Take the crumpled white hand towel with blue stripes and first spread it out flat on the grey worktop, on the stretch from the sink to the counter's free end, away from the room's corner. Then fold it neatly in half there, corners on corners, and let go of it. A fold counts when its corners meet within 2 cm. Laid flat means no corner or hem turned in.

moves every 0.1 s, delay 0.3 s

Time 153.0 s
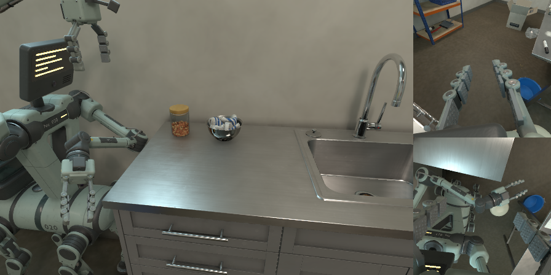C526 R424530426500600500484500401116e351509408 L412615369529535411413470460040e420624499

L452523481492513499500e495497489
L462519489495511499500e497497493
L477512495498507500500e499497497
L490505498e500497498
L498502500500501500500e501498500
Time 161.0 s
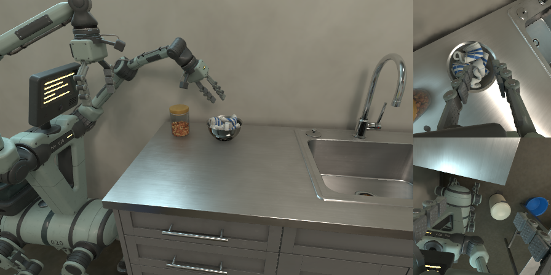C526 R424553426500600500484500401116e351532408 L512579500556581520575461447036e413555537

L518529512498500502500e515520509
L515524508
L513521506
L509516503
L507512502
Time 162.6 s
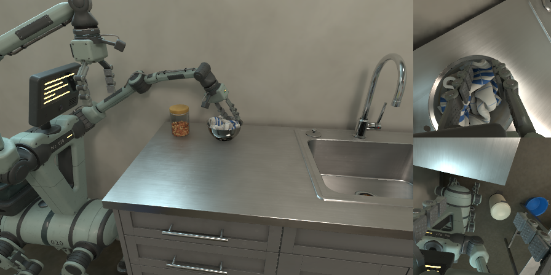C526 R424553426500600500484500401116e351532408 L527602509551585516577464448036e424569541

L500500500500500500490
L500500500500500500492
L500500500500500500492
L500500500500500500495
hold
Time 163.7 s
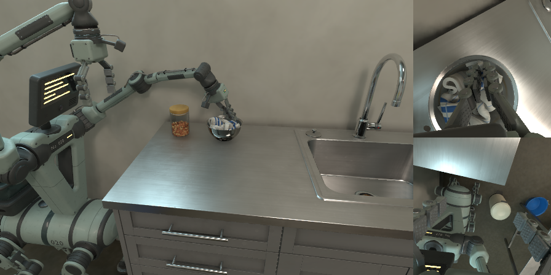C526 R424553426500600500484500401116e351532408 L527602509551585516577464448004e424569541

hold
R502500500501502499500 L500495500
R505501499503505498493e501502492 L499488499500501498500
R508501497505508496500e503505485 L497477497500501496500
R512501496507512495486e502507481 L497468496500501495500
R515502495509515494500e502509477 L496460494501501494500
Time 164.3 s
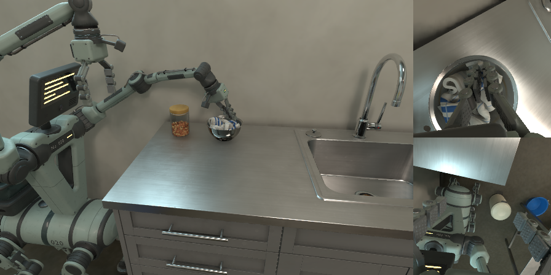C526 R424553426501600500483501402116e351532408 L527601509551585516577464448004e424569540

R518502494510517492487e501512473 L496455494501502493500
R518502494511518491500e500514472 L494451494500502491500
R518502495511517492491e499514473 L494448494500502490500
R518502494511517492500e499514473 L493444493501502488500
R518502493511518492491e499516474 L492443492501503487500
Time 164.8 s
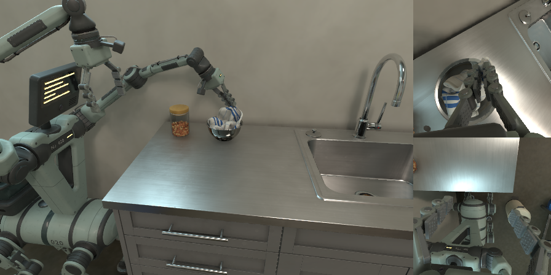C526 R433554424515598515457520412095e352538394 L524580507561578515571455446004e418560538

R518501494512517493500e501517476 L491442492501503486500
R518501495512516495494e505517478 L492441493500503486500
R519502494513515499500e511518481 L492441492500503486500
R520503494515513502496e514516487 L491442491501503486500
R521503493517512505500 L491449489501504487500
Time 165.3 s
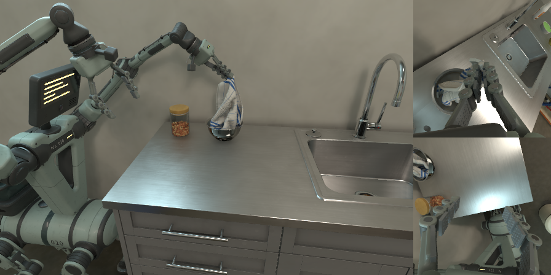C526 R442555421534591526437542434081e353545383 L520551503576564513558443442004e411552536

R521503494518510507496 L491459488501506489500
R521503495518509507500 L491473485502507492500
R521503494518510508496 L490484482502508495500
R521503493518510508500 L489493479503509497500e491493509
R521503494518510507496 L488498478503510499500e492493510
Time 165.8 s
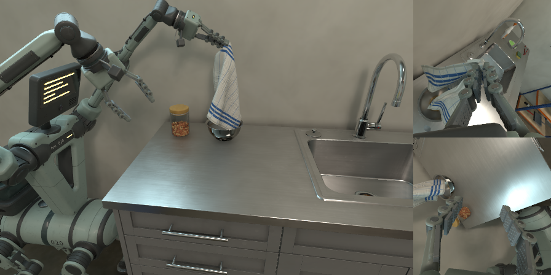C526 R454556417536582545420552470068e363554377 L515521497590542507537431437004e403545532

R521503494518510507500 L488501478503510499500e495496510
R521502494518509508496 L488501478503511499500e496497510
R521502494518509508500 L489501478503511499500
R521502494518510508497 L489500478503511499500
R521503493518510508500 L488500478504511499500
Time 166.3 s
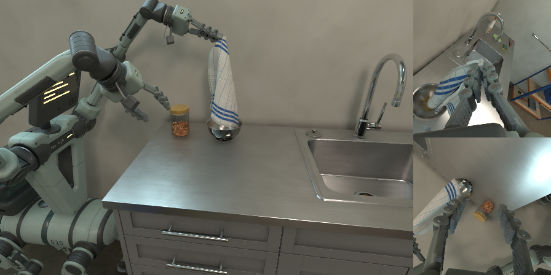C526 R465558414535569563411545501060e370559376 L509518486592539494524433429004e400543536

R522503493518510507496 L489500479504512499500
R522502493518510507500 L491501479505515499500
R521502493518510508496 L491501480505517498500
R519502494516509507500 L491500481505518498500
R516501495514508505500e502507496 L491499482506519498500
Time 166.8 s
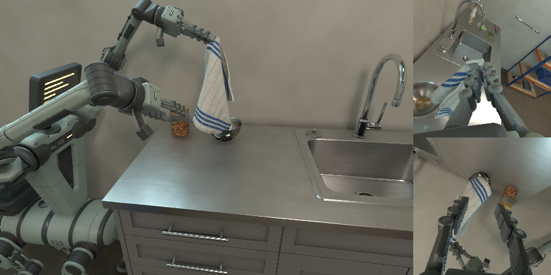C526 R477559410539550577408524530048e378567375 L502518474590538478507438422004e399542539

R511501496510505504500e501505498 L491500481506520498500
R507501498506503503500 L491500482506520498500
L492500482506520497500
R501501500 L491500482506519497500
L492501484506517498500
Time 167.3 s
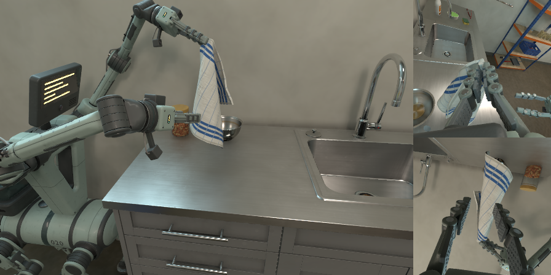C526 R487560407546532583412501548044e382573373 L497518462577539450473448419004e405547542

L493501486505515498500
L495500490503511499500
L497500494502507499500
hold
L500500499
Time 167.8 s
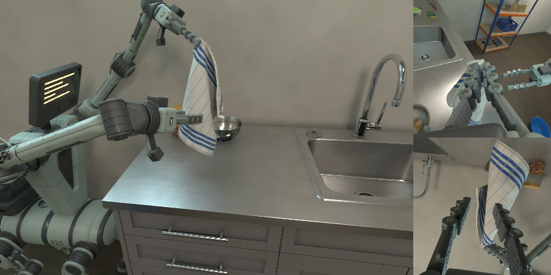C526 R487561407546531583413500549044e382573373 L492519453559543432446458427004e409551535

L500500500500501500500
hold
hold
hold
hold
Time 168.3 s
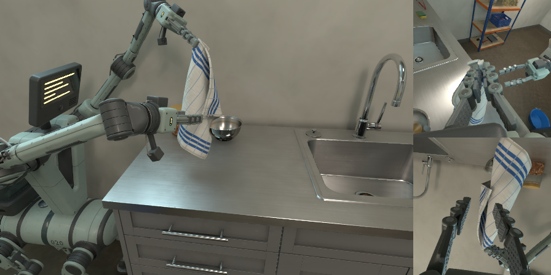C526 R487561407546531583413500549044e382573373 L492519452556544430443459429004e409551533

hold
hold
hold
hold
hold
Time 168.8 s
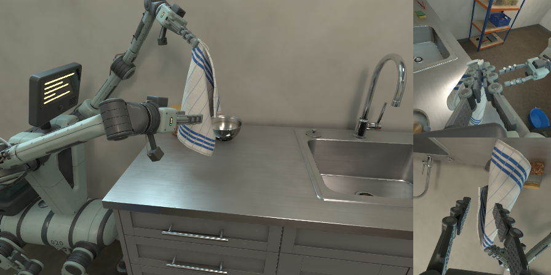C526 R487561407546531583413500549044e382573373 L492519452556544430443459429004e409551533

hold
hold
hold
hold
hold
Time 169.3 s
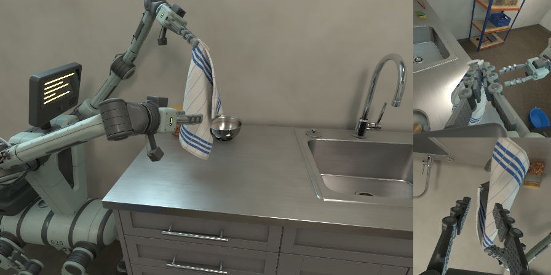C526 R487561407546531583413500549044e382573373 L492519452556544430443459429004e409551533

hold
hold
hold
hold
hold
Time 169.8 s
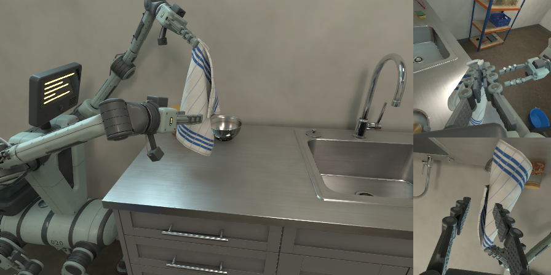C526 R487561407546531583413500549044e382573373 L492519452556544430443459429004e409551533

hold
hold
hold
hold
hold
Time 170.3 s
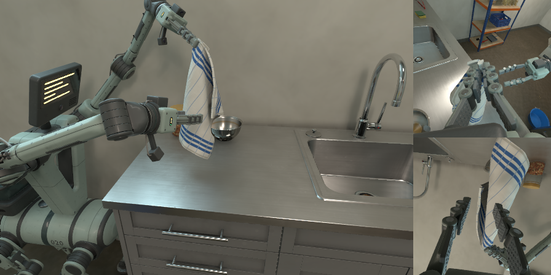C526 R487561407546531583413500549044e382573373 L492519452556544430443459429004e409551533

hold
hold
hold
hold
hold
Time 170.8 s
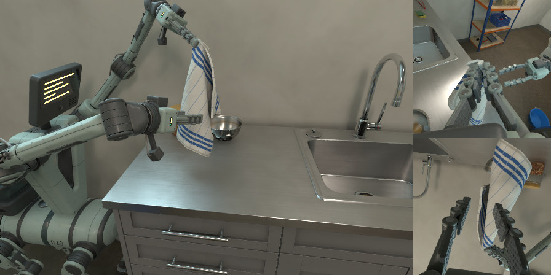C526 R487561407546531583413500549044e382573373 L492519452556544430443459429004e409551533

hold
hold
hold
hold
hold
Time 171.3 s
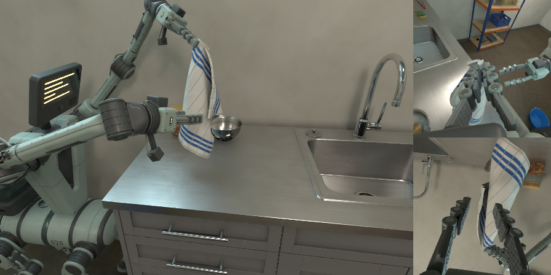C526 R487561407546531583413500549044e382573373 L492519452556544430443459429004e409551533

hold
hold
hold
hold
hold
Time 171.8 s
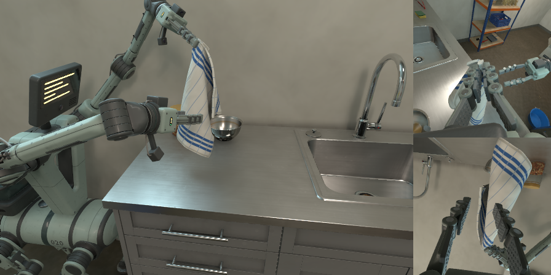C526 R487561407546531583413500549044e382573373 L492519452556544430443459429004e409551533

hold
hold
hold
hold
hold
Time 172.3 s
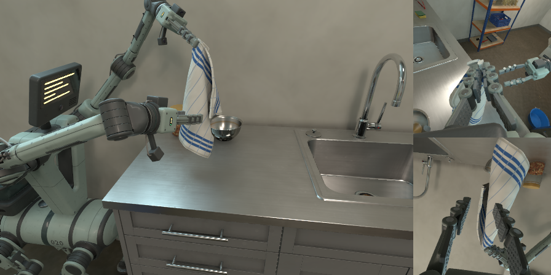C526 R487561407546531583413500549044e382573373 L492519452556544430443459429004e409551533

hold
hold
hold
hold
hold
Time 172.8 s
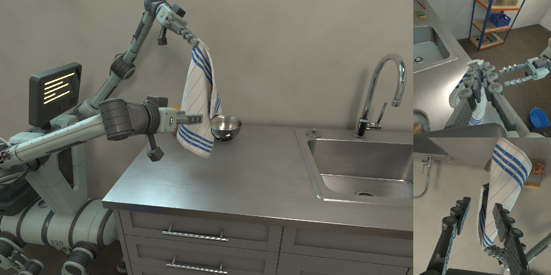C526 R487561407546531583413500549044e382573373 L492519452556544430443459429004e409551533

hold
hold
hold
hold
hold
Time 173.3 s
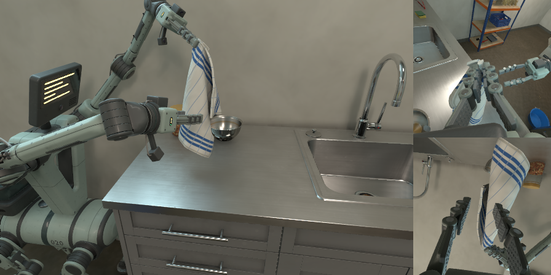C526 R487561407546531583413500549044e382573373 L492519452556544430443459429004e409551533

hold
hold
hold
hold
hold
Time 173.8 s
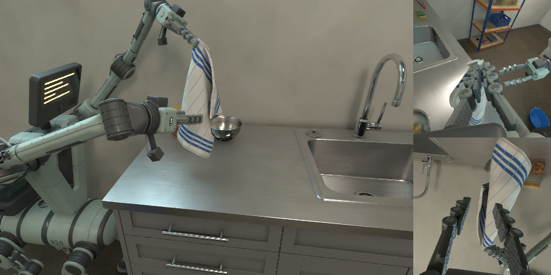C526 R487561407546531583413500549044e382573373 L492519452556544430443459429004e409551533

hold
hold
hold
hold
hold
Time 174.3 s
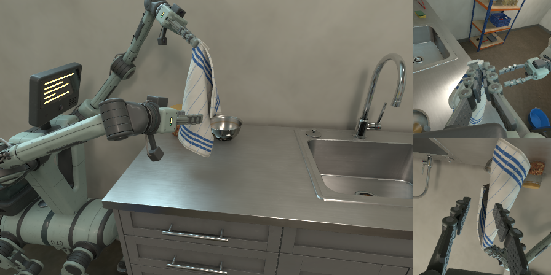C526 R487561407546531583413500549044e382573373 L492519452556544430443459429004e409551533

hold
hold
hold
hold
hold
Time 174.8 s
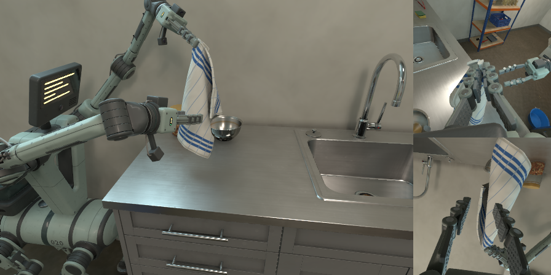C526 R487561407546531583413500549044e382573373 L492519452556544430443459429004e409551533

hold
R502500504
R505501509
R510502517
R514503523499499501497
R517504528498498501500
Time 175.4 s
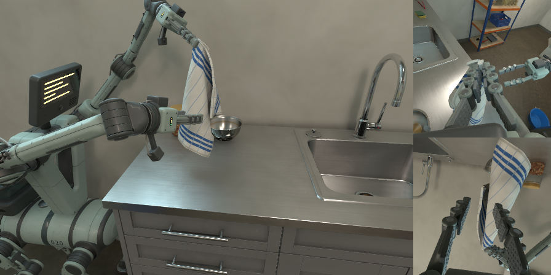C526 R488561408546531583413500549044e383573374 L492519452556544430443459429004e409551533

R519505531
R518505528499499500500
R514505524
R512506521
R509505517500500500500
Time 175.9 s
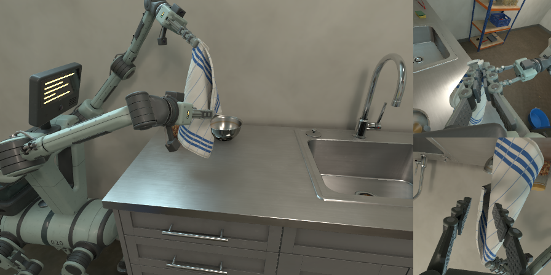C526 R497563423544534583412500547041e392573384 L492519452556544430443459429004e409551533

R507505514
R506504511
R505503508
R503502505
hold
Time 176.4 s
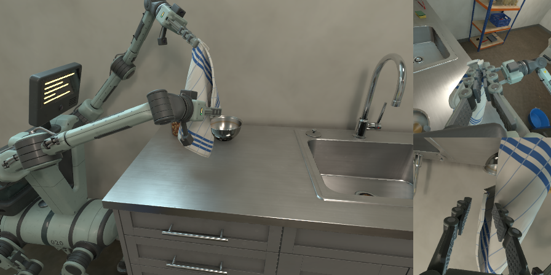C526 R502566433543534583411500546041e396574389 L492519452556544430443459429004e409551533

hold
hold
R500500500500500500460
hold
hold
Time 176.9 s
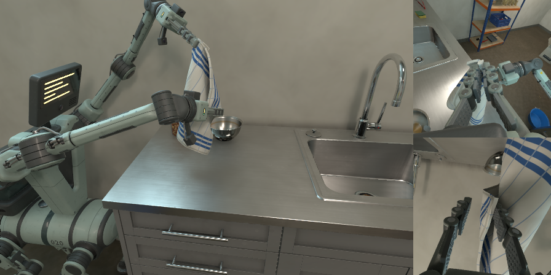C526 R503567435543534583411500546041e397574390 L492519452556544430443459429004e409551533

hold
hold
hold
hold
hold
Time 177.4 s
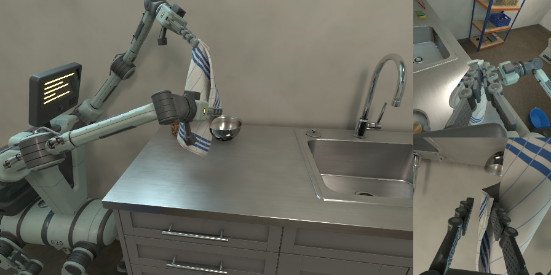C526 R503567435543534583411500546020e397574390 L492519452556544430443459429004e409551533

hold
hold
hold
hold
hold
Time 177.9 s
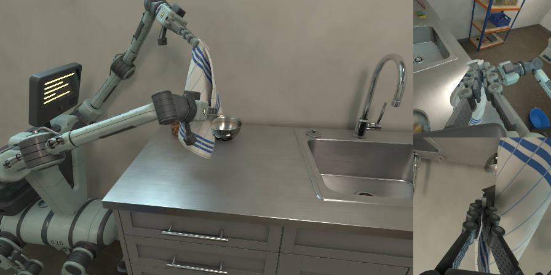C526 R503567435543534583411500546002e397574390 L492519452556544430443459429004e409551533

hold
hold
hold
R499500499
R496499498498500500500 L498501501501499500500
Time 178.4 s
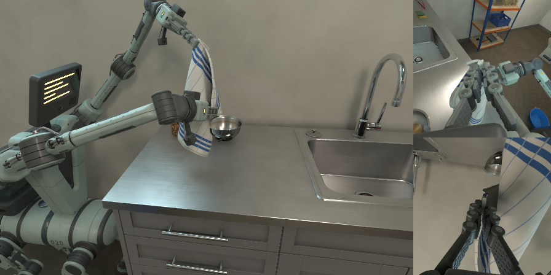C526 R503567435543534583411500546002e397574390 L492519452556544430443459429004e409551533

R492498497495500500500e491489497 L494502503502498501500e494494506
R485497495491500500500 L489503505504497502500e492492509
R479495493488500499500 L485505507505495502500e492492511
R474494490485501499500 L482509508507494503500
R470494489482501500500 L480510510508493504500
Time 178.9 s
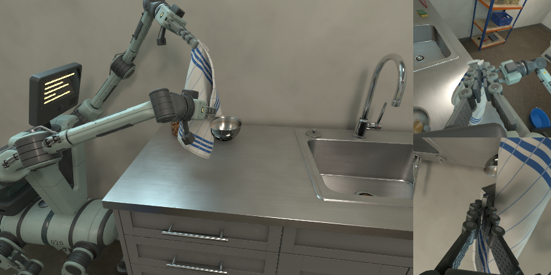C526 R501566434543539581411502546002e393570388 L490519453557546432445460427004e407549536

R468492489481500500500 L479511511508493504500
R468491488481500499500 L480512512508492504500
R468490488482500499500 L481514511508492504500
R467490488482500500500 L480515510508492504500
R467489490482501500500e477485499 L481516511508492504500
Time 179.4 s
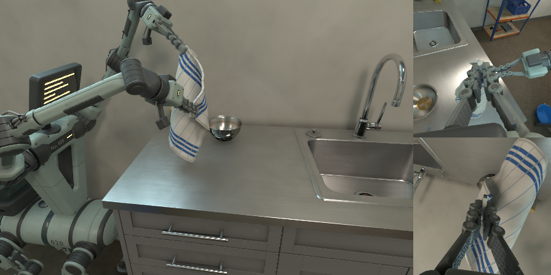C526 R485562428545561565412518544002e378558383 L480525458562558446457467416004e402544542

R467488490481501499500e479489497 L481516510509492505500
R468487490481500499500e481489499 L481517508509492505500
R468487492482500500500e483490501 L481518507508492504500
R468487494482500500500e483491502 L482519507508492504500e488493498
R468487494482501500500e484492502 L481518506508493505500
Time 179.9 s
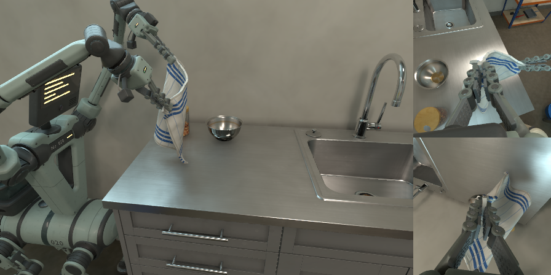C526 R467556421547579539413534536002e364550382 L469533464564569466473478406004e396540545

R468487494482501500500e483491504 L480517504508492504500
R469489495482500499500e481489506 L481517504508492504500
R473490497484500500500 L483516503508493504500
R477492498487500500500 L485513502506494504500
R484495499490500500500e494497501 L490509502504496503500
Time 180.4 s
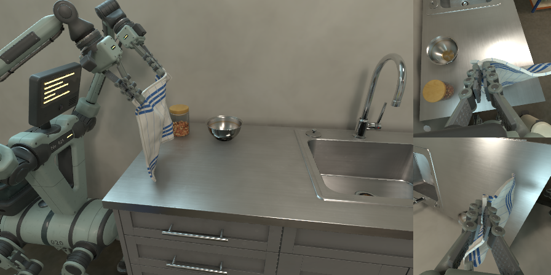C526 R449549418549587509414546523002e354545384 L458544467562577486489491401004e390537544

R490496499494500500500e500500499 L494505502503497501500
R496498499497500500500e501501500 L497503501
R499500499499500500500e501500500
hold
hold
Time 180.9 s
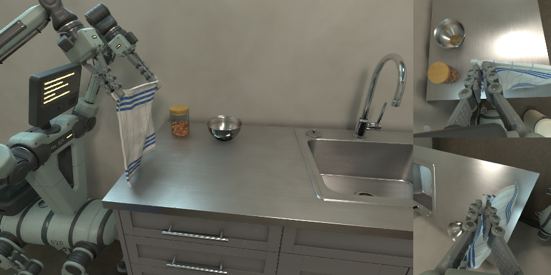C526 R439545417549587492415550514002e351543385 L452549468559581498497500400004e388536541

hold
hold
hold
hold
hold
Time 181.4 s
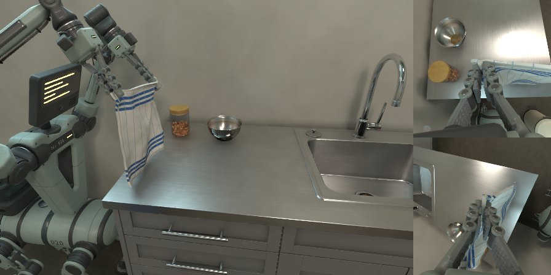C526 R439546417549587492415550514002e351543385 L452549468559581498497500400004e389536542

hold
hold
hold
hold
hold
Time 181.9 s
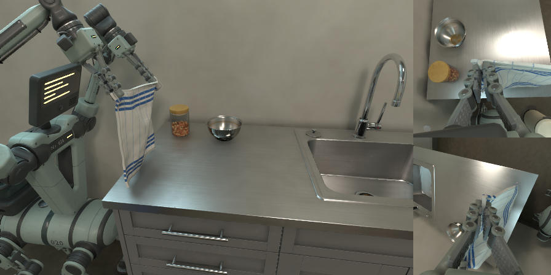C526 R439546417549587492415550514002e351543385 L452549468559581498497500400004e389536542

hold
hold
hold
hold
hold
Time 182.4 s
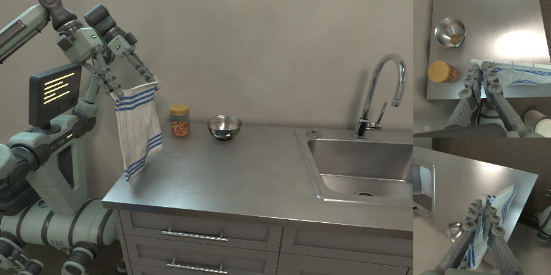C526 R439546417549587492415550514002e351543385 L452549468559581498497500400004e389536542

hold
hold
hold
hold
hold
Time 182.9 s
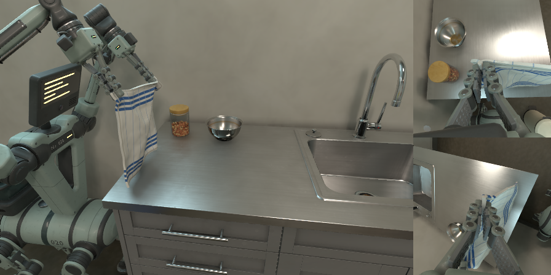C526 R439546417549587492415550514002e351543385 L452549468559581498497500400004e389536542

hold
hold
hold
hold
hold
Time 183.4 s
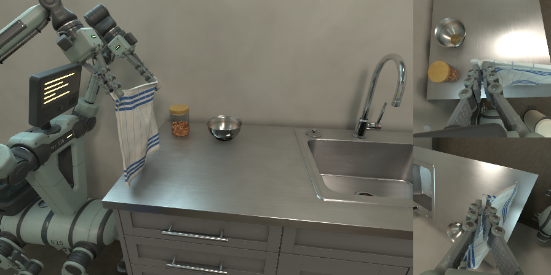C526 R439546417549587492415550514002e351543385 L452549468559581498497500400004e389536542

hold
hold
hold
hold
hold
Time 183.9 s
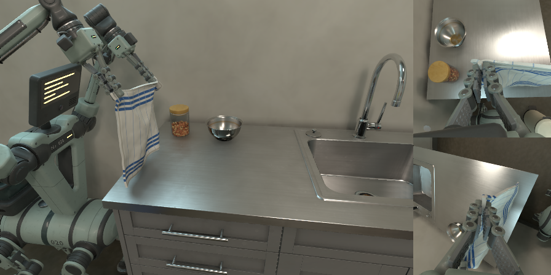C526 R439546417549587492415550514002e351543385 L452549468559581498497500400004e389536542

hold
hold
hold
hold
hold
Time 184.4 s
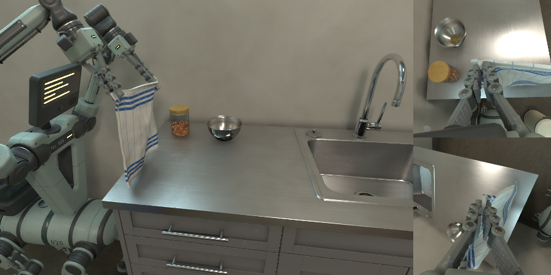C526 R439546417549587492415550514002e351543385 L452549468559581498497500400004e389536542

hold
hold
hold
hold
hold
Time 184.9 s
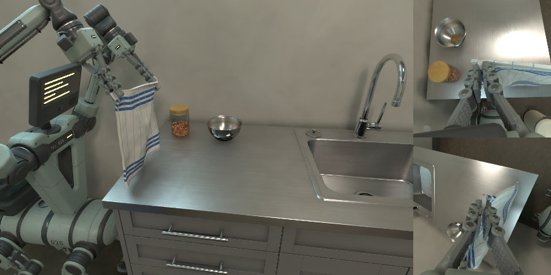C526 R439546417549587492415550514002e351543385 L452549468559581498497500400004e389536542

R505501499 L505502499
R512504498500500501500 L512504498
R523508496500500502500 L522508497501501500500
R532511494500500502500 L530511495
R538517493500500502500 L536517494500501500500e515509490
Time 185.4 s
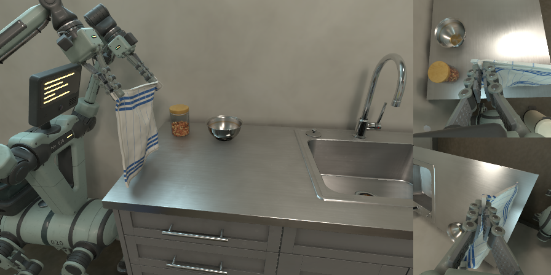C526 R440546416549587492414550514002e353543385 L453549468559581498497500400004e390537541

R541524493500500503500 L539523494500502499500
R542531493500500503500 L539529494500502499500
R541536493501500503500 L537534494500502499500
R537539493501500504500e526513505 L534537494500502499500e519515499
R534540494500499504500e525513506 L532539495500503499500e517514500
